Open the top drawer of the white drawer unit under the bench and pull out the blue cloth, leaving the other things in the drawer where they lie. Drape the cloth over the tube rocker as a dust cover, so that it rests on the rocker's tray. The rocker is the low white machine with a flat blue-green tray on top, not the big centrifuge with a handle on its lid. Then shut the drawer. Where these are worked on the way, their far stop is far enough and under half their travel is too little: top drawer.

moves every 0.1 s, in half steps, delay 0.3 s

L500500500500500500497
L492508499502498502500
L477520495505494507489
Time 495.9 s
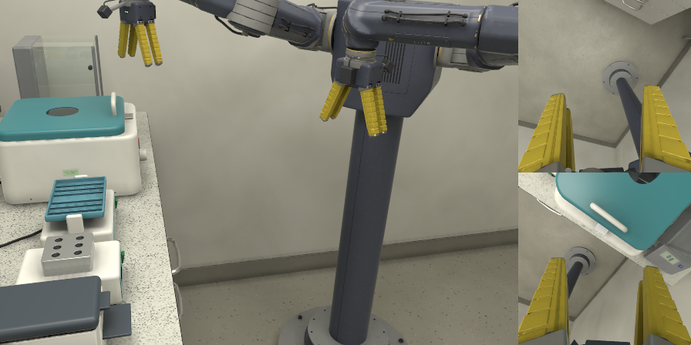C524 R422572578500600500433500574110e497532540 L556592517500600500433500574110e632531476

L460536492508488513500
L446550490513482518485
L433560488515478522500
L429562486516478524490
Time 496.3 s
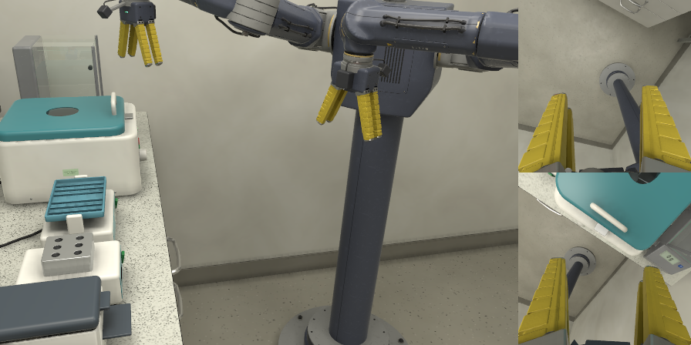C524 R422572578500600500433500574110e497532540 L553595516496600503430496572102e632534475

L427564486516478524500
L427564486516476524490
L425564487516476526500
L425566487516478526490
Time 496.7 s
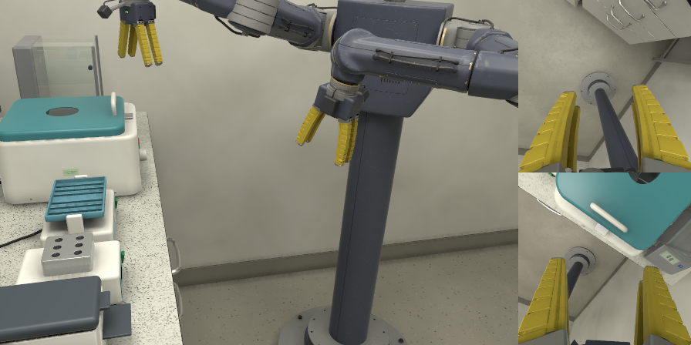C524 R422572578500600500433500574110e497532540 L538608513480597512422477558084e630551474

L427564484516478526500e495606519
L427564484516476524489
L427564486516476524500
L427564486514476526490
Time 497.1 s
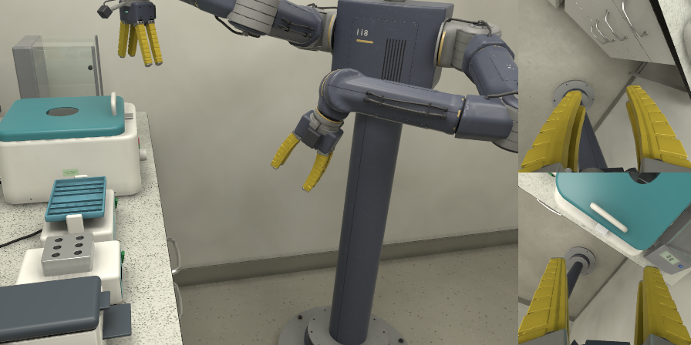C524 R422572578500600500433500574110e497532540 L522622510461590519420457541068e628572475

L427564484514476526500
L427564484516476526490
L427564484516476526500
L427564484516476526489
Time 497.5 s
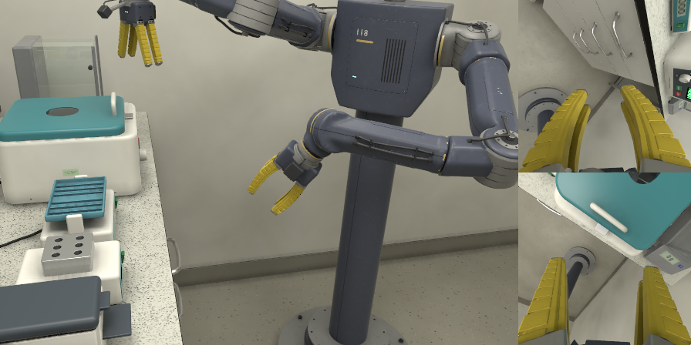C524 R422572578500600500433500574110e497532540 L506636507443579521423439520053e626593481

L425562487516476524500
L426562491514474524496
L426558495511480521500e456570571
L429554498506488513500
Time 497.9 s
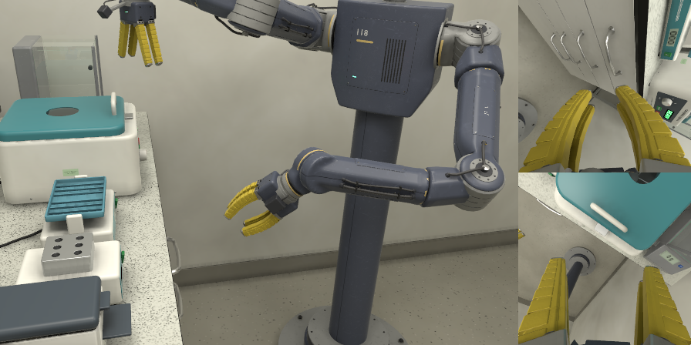C524 R422572578500600500433500574110e497532540 L490650504426565519434425499036e621612492

L430550502503492506500
L430548506
L438540507
L452528505
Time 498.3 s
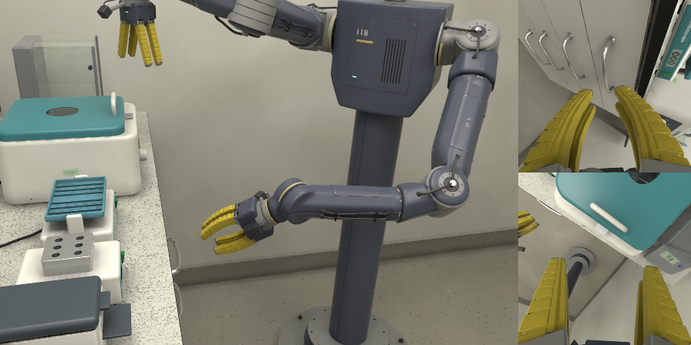C524 R422572578500600500433500574110e497532540 L474662503417554515444419486035e610626505

L472516504
hold
hold
hold
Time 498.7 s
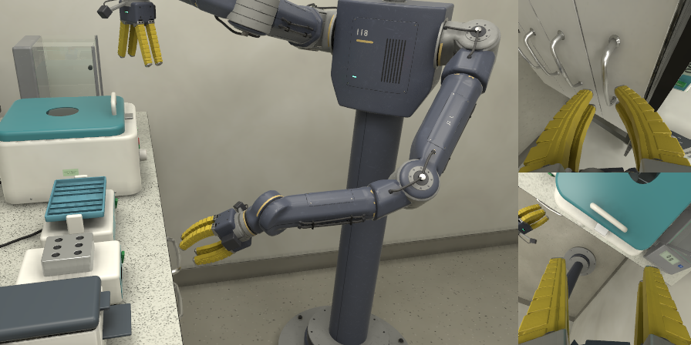C524 R422572578500600500433500574110e497532540 L463670504417554514444418485035e596625514

L496500501500500500497
L486506500
L476512502500500500495
L470516504
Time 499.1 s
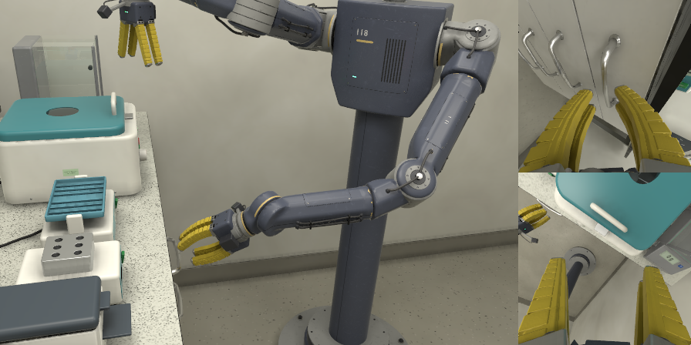C524 R422572578500600500433500574110e497532540 L462671504417554513444418485035e595625515

L468516505
L470514502498500500497
L474512502
L486508502
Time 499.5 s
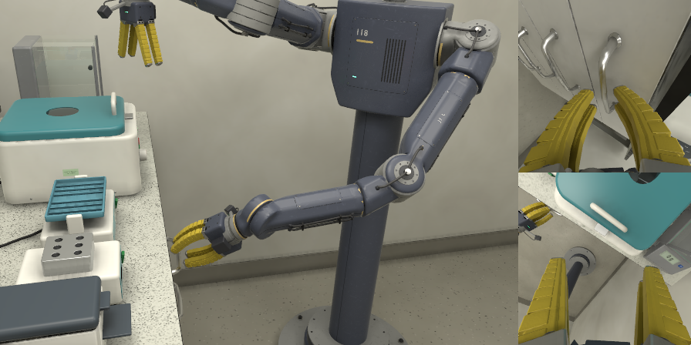C524 R422572578500600500433500574110e497532540 L457673505417554514444418485031e589624518

hold
hold
L500500498500500500471
hold
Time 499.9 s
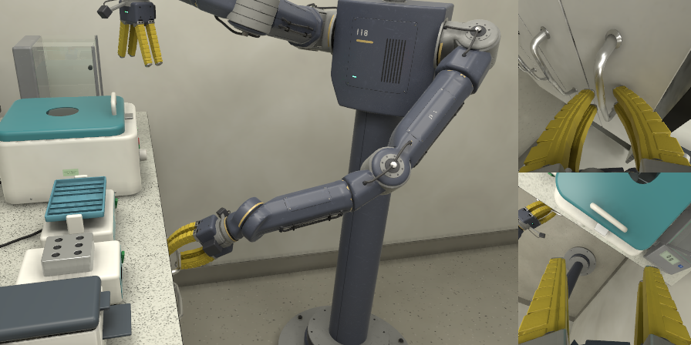C524 R422572578500600500433500574110e497532540 L452675506417554514445418486029e581621523

hold
hold
hold
hold
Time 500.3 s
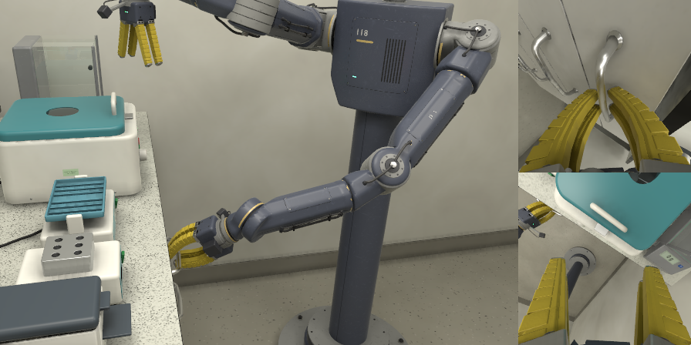C524 R422572578500600500433500574110e497532540 L453676505417554514444418486009e581621523

hold
hold
L498496500
L502496502
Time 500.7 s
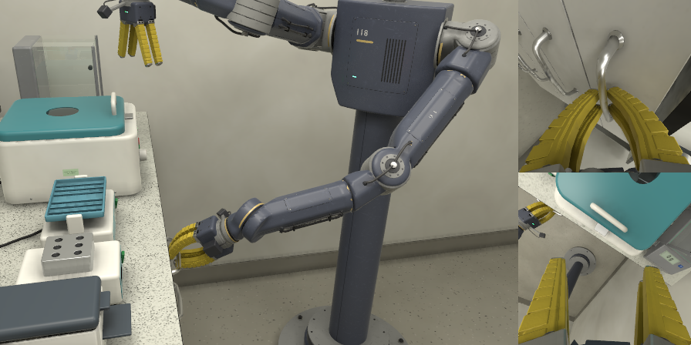C524 R422572578500600500433500574110e497532540 L453676505417554514444418486007e581622523

L507496503
L513496504
L524498509
L534498511
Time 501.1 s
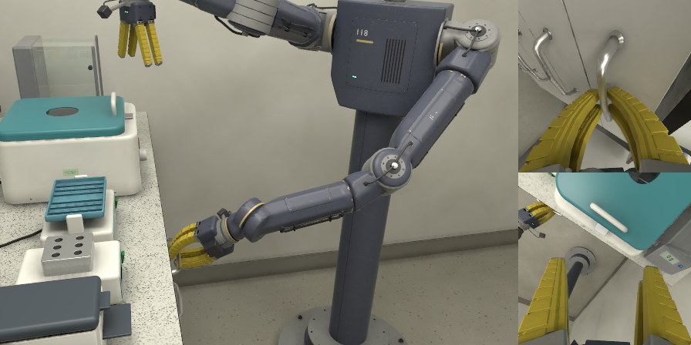C524 R422572578500600500433500574110e497532540 L453676505417554513444418486007e582622523

L549500517502502500500
L559500520
L566500521
L570498520
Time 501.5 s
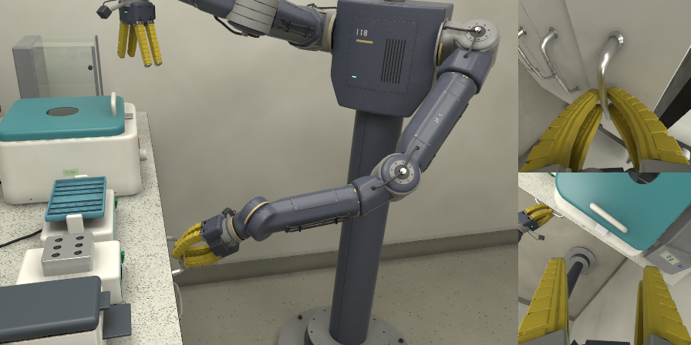C524 R422572578500600500433500574110e497532540 L457675506417554512445418485006e587624520

L580498523
L591498525
L595500528
L597500528
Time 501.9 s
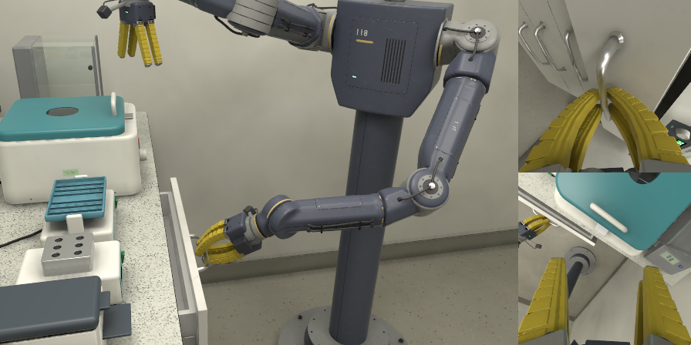C524 R422572578500600500433500574110e497532540 L472676510417554513445418485007e603631514

L597498528
L599498528
L597498528
L593498529
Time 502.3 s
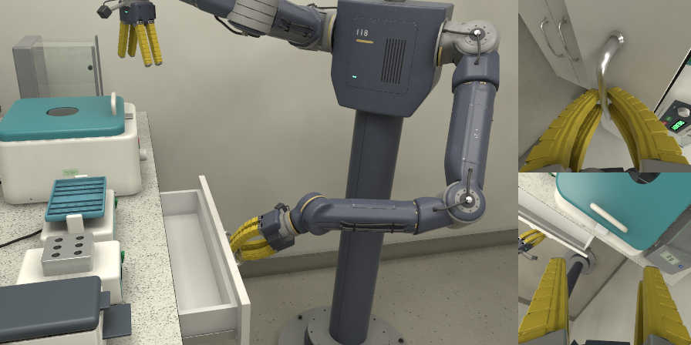C524 R422572578500600500433500574110e497532540 L493676516417554513445418485007e625637512

L589498527
L585498526
L580498525
L576498523
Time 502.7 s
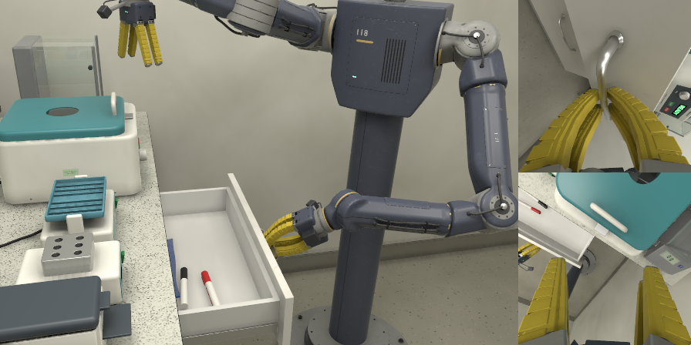C524 R422572577500600500433500574110e497532540 L514676521417554513445418486007e647641512

L574498523
L568498522
L564498521
L559498520
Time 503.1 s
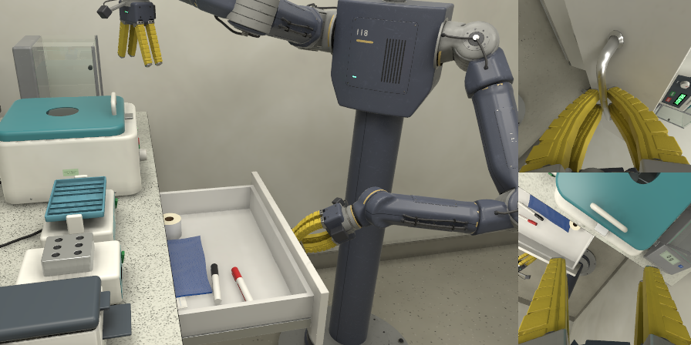C524 R422572578500600500433500574110e497532540 L532676526417554513445418486007e665641515

L555498518
L549498517
L545498516
L543498516
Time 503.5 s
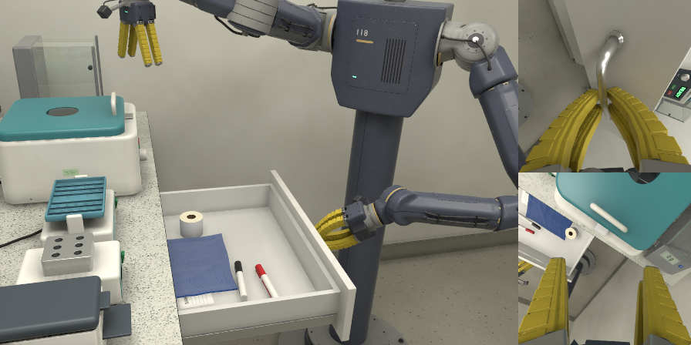C524 R422572578500600500433500574110e497532540 L546676529417554513445418486007e680639518

L539498515
L532498513
L526498512
L524498511
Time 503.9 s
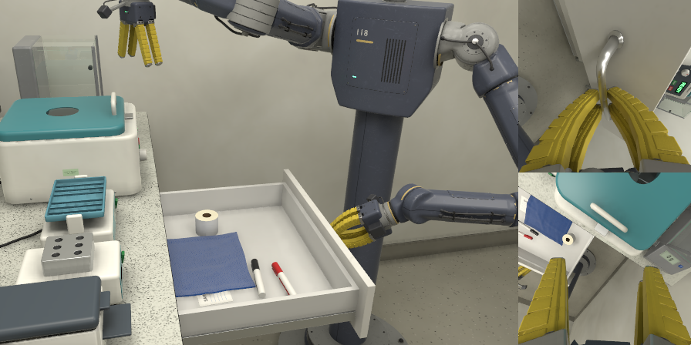C524 R422572577500600500433500574110e497532540 L556676532417554513445418486007e690636521

L520498509
L515498508
L509498507
L507498505
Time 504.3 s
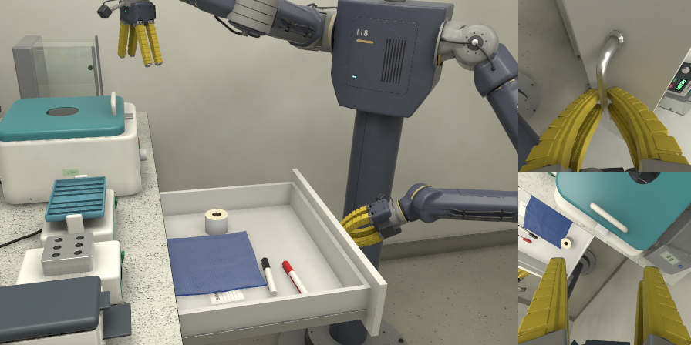C524 R422572577500600500433500574110e497532540 L562676534417554513445418486007e696634522

hold
L501498504
hold
hold
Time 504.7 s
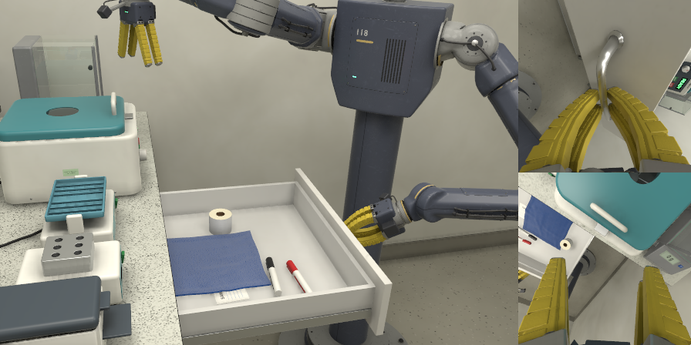C524 R422572578500600500433500574110e497532540 L564676534417554513444418486007e699633523

Re504488501
Re511464504
Re513448508
Re516442512
Re514442514
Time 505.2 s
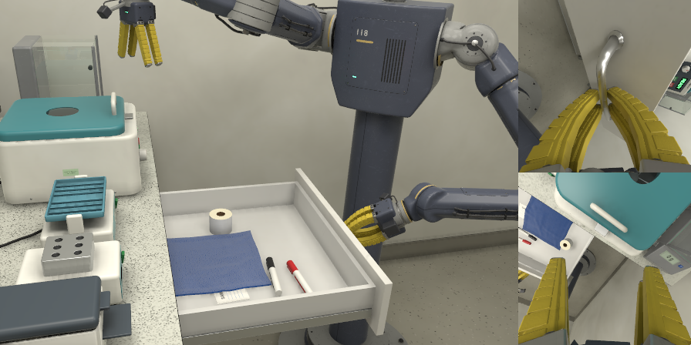C524 R422572577500600500433500574110e498531540 L564676534417554513444418486007e699633523

Re513442516
Re510458513
hold
hold
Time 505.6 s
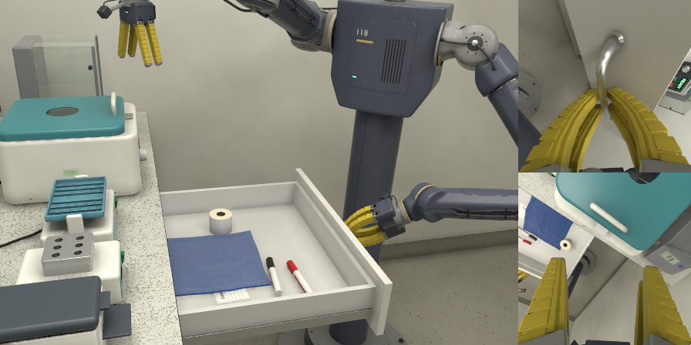C524 R422572578500600500433500574110e500519542 L564676534417554513444418486007e699633523

R509514493500502500497
R521530481500506498490
R533548465499510496500
R542560457499514496486
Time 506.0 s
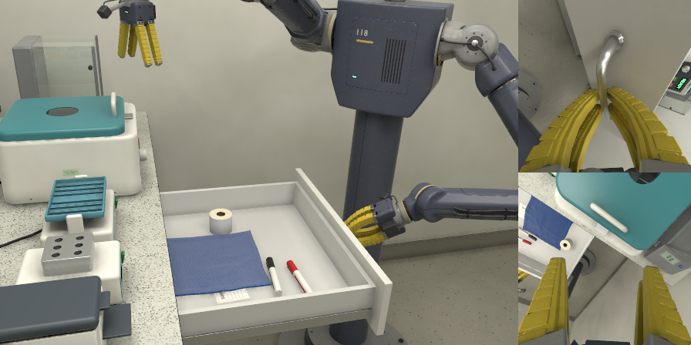C524 R422572577500600500433500574110e502513544 L564676534417554513444418486007e699633523

R548568453499514496500e544556467
R551572450499514494491e544556471
R551574450497516494500e545560473
R551574448497516494491
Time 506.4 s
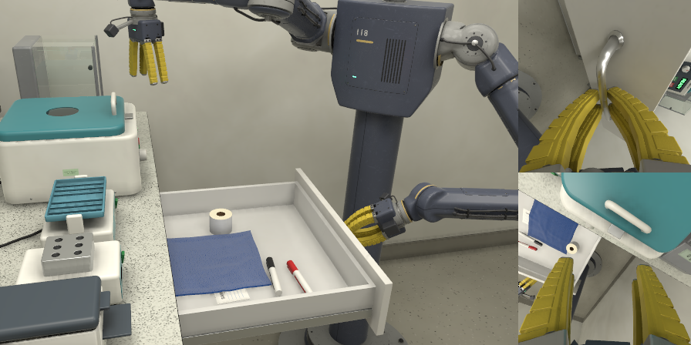C524 R430583569502600500440502580094e508522538 L564676534417554513444418486007e699633523

R551572448499514494500
R546568453499514494500e544556483
R528542472e525506494
R509514493e505452505
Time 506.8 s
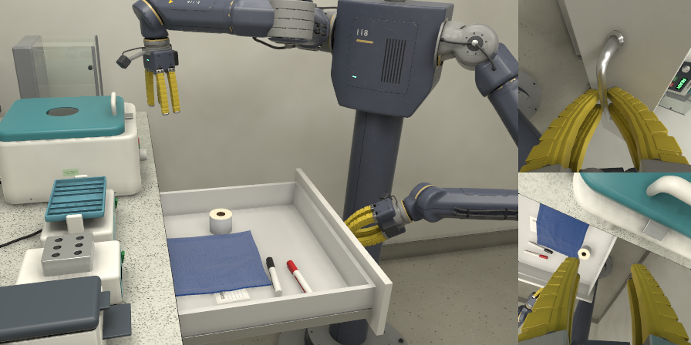C524 R442600558506600498449505586079e518536532 L564676534417554513444418486007e699633523

Re494428513
Re492426517
Re489426520
Re487428522
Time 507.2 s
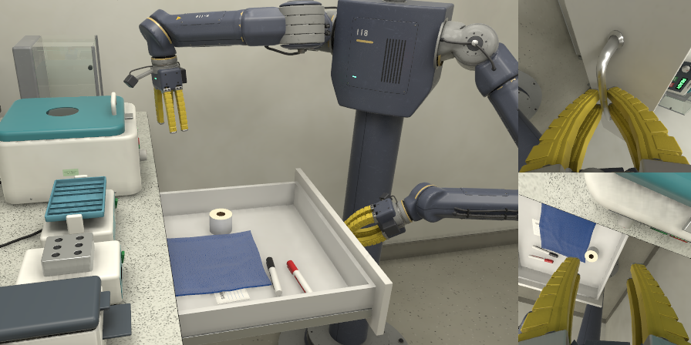C524 R447607553508600497454506588079e524538531 L564676534417554513444418486007e699633523

Re486430526
Re482430529
Re479430533
R500498502500502500492e475434536
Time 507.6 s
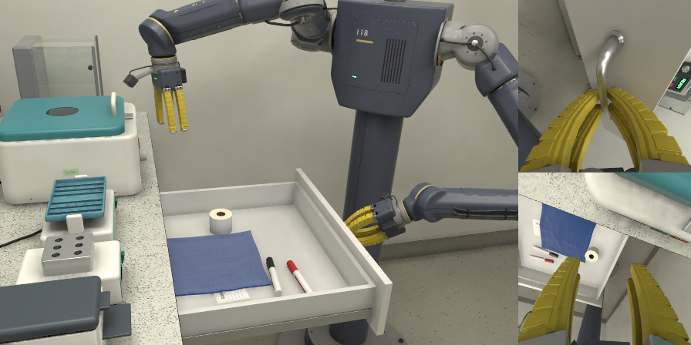C524 R447607553508600497454506588079e521522535 L564676534417554513444418486007e699633523

R514518488500506498500e487462522
R535550465499510496485e507504495
R547570451499514496500e525540474
R551574448499516496480e532554469
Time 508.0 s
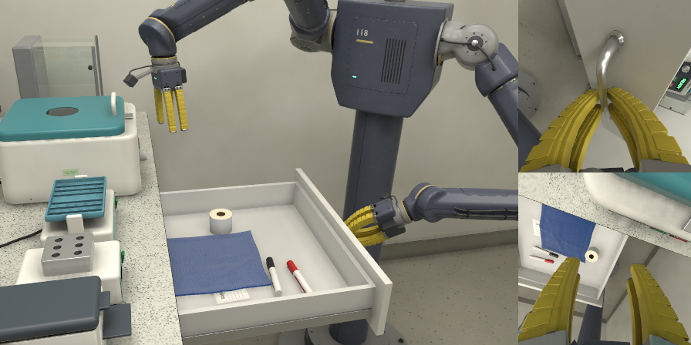C524 R447607553508600497455507589079e517507542 L564676534417554513444418486007e699633523

R551572448497514496500
R551574450497514494491
R548578453497516494500
R542582457497516494494e521562479
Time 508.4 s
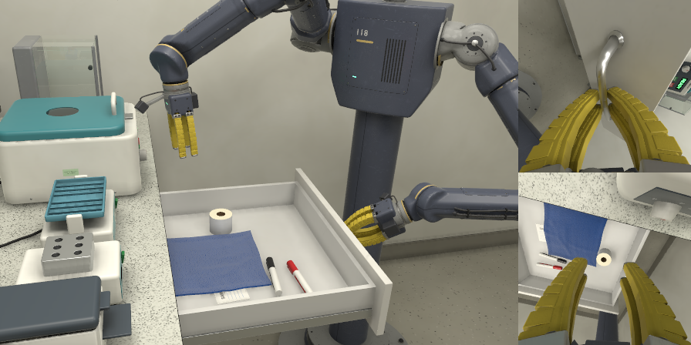C524 R457622542511599496465508593058e520513538 L564676534417554513444418486007e699633523

R537586464500514498500e515562482
R528592470503510504500e512556486
R523598478503506510500e504552489
R514598486504502514500e501552492
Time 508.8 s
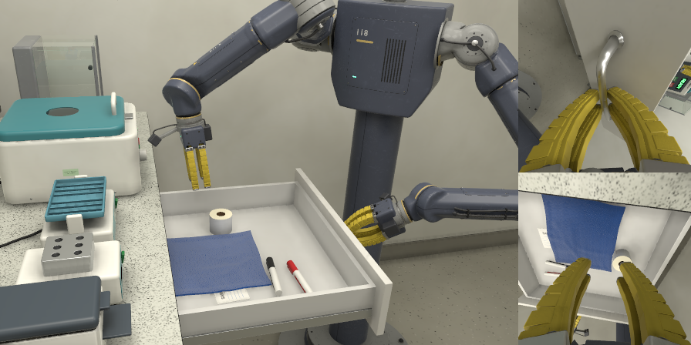C524 R467640532515599493476510597046e526527533 L564676534417554513444418486007e699633523

R507596493506500513500e501556492
R502592498506500513500e499562494
R500576500504500512500e501554496
R500554502503500510500e502538498
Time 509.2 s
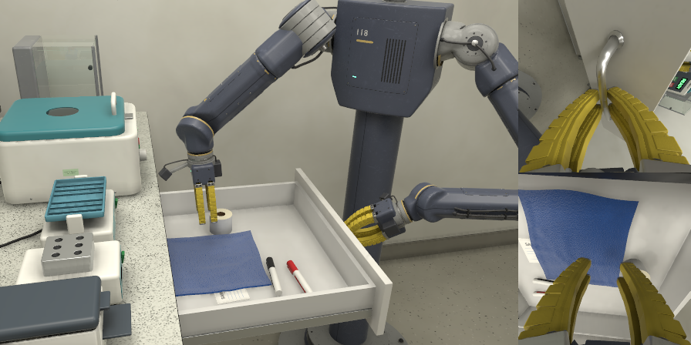C524 R471662528508600497479505598046e528540530 L564676534417554513444418486007e699633523

R500530502
hold
hold
R500498500
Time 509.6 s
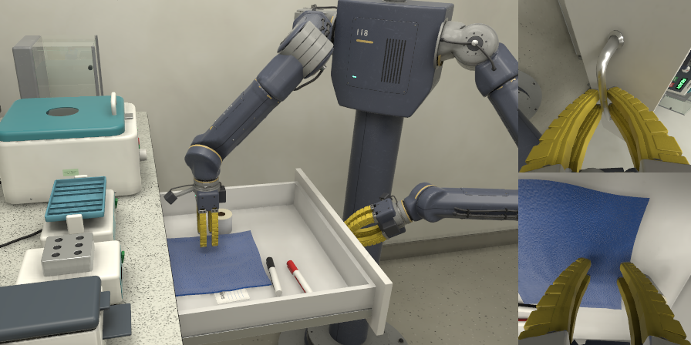C524 R472677527501600500479500598046e527551529 L564676534417554513444418486007e699633523

hold
R500500500
R498504500500498500500
R498510498
R498512498
R498510498
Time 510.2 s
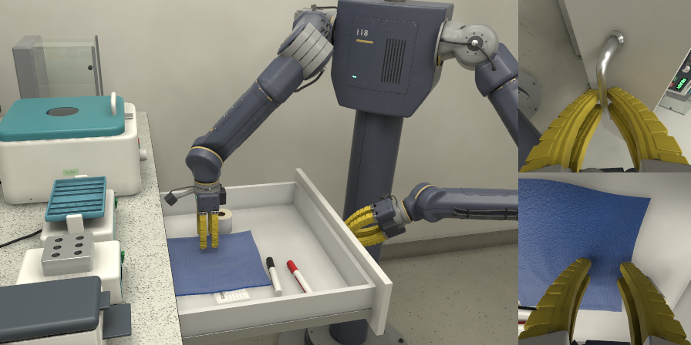C524 R472677527500600500479500598046e527552529 L564676534417554513444418486007e699633523

R500510500
R500510502500498500500
R500512502
R500512500
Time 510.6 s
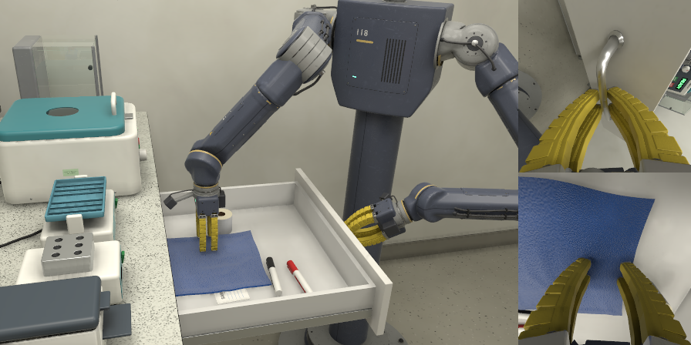C524 R471679527500600500478500598046e527554529 L564676534417554513444418486007e699633523

R500500500 L500500500500500500500
hold
hold
hold
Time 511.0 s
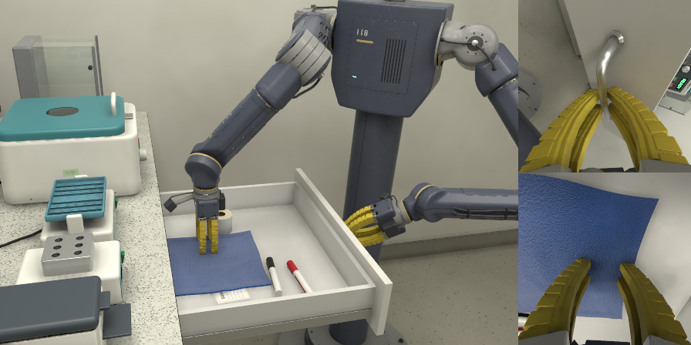C524 R471681527500600500477500597046e526556529 L564676534417554513444418486007e699633523

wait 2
R500502500500500500493
hold
R500504500500500500490
hold
R502504502500500500490
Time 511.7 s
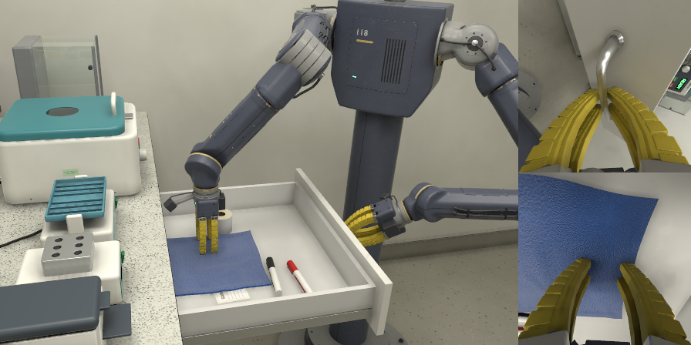C524 R471681527500600500477500597046e527556529 L564676534417554513444418486007e699633523

R502506500500500500490
R500506500500500500490
R500506500500500500490
R500506500500500500490
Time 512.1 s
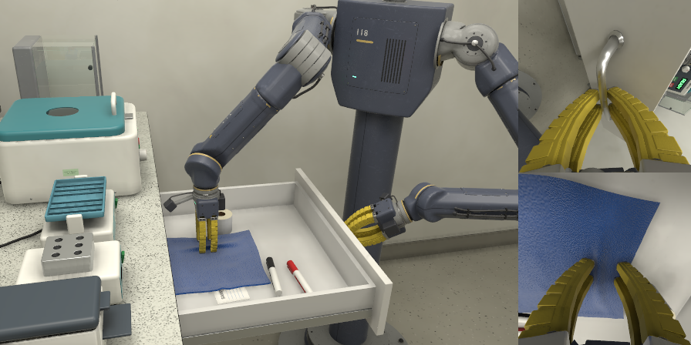C524 R471681527500600500477500597031e527556529 L564676534417554513444418486007e699633523

R502506500500500500490
R502506500500500500493
R502506500500500500494
hold
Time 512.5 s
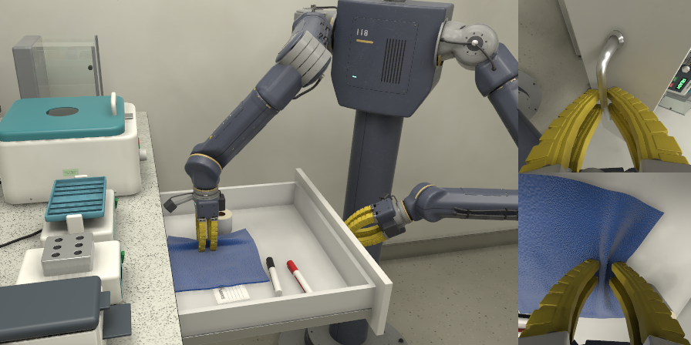C524 R471682527500600500477500597014e527557529 L564676534417554513444418486007e699633523

hold
hold
R503486495497500494500
R504466487494500489500
R505442479491500483500
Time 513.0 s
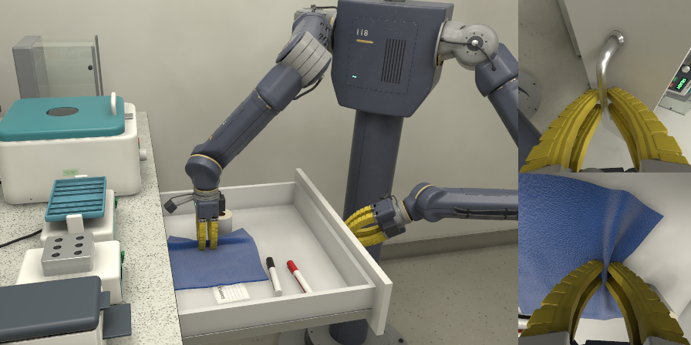C524 R471682527500600500477500597004e527557529 L564676534417554513444418486007e699633523

R508426475489500477500e459428512
R510416470486500476500e452420517
R510412470486500474500e466434515
R510410470486500474500e476448514
